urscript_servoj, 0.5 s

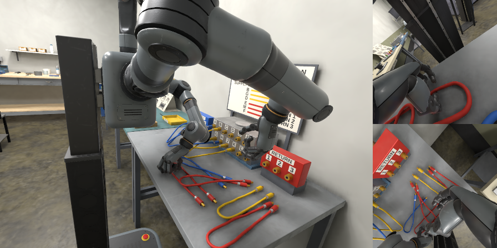R joints 77 120 -96 114 -53 72 -100, 383 -314 1057, -12 86 -50, 6 -50 -87, 47, tips 17 15 124, 26 79 125, 6 79 125, -13 41 66. L joints 72 21 -102 95 -68 58 84, 213 -77 822, 1 0 -100, 98 18 0, 14, tips 17 -26 108, 26 -68 108, 6 -44 74, -13 -40 66. Torso joints 685. Base. Camera -32 -742 1279, 40 87 -30, 92 -39 8
servoj([1.3483, 2.0890, -1.6672, 1.9896, -0.9204, 1.2613, -1.7373]) # right
rq_move(129) # right
set_thumb([0.017, 0.015, 0.124]) # right
set_index([0.026, 0.079, 0.125]) # right
set_middle([0.006, 0.079, 0.125]) # right
set_ring([-0.013, 0.041, 0.066]) # right
servoj([1.2624, 0.3745, -1.7778, 1.6656, -1.1936, 1.0187, 1.4685]) # left
rq_move(219) # left
set_thumb([0.017, -0.026, 0.108]) # left
set_index([0.026, -0.068, 0.108]) # left
set_middle([0.006, -0.044, 0.074]) # left
set_ring([-0.013, -0.040, 0.066]) # left
set_torso([0.685])
set_base([0.000, 0.000, 0.0000])

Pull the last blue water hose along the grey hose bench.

rq_move(128) # right
servoj([1.2735, 0.3809, -1.7685, 1.6775, -1.1871, 1.0260, 1.4763]) # left
rq_move(220) # left
set_thumb([0.017, -0.026, 0.107]) # left
set_index([0.025, -0.067, 0.109]) # left
set_base([0.000, 0.000, 0.0001])
